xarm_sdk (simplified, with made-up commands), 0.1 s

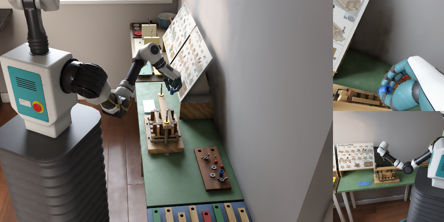R 528 -288 267, -1 -1 -100, 24 -97 1, 10, tips 15 34 124, 23 58 125, 6 61 125, -10 43 56, -22 42 51. Base. Camera -898 -841 1195, 76 31 -57, 40 -92 3
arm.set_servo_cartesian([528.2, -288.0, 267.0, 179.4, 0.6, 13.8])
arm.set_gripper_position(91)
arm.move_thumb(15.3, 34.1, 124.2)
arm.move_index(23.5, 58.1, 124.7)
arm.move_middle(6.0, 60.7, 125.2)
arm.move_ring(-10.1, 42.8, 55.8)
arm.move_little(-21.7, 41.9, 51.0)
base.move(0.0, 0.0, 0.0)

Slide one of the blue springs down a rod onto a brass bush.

arm.set_servo_cartesian([564.5, -243.7, 281.2, 179.0, 0.1, 14.3])
arm.set_gripper_position(0)
arm.move_thumb(14.3, 43.1, 121.2)
arm.move_index(22.8, 55.0, 123.8)
arm.move_middle(6.0, 53.7, 122.2)
arm.move_ring(-10.3, 43.0, 55.5)
arm.move_little(-20.9, 41.1, 51.6)
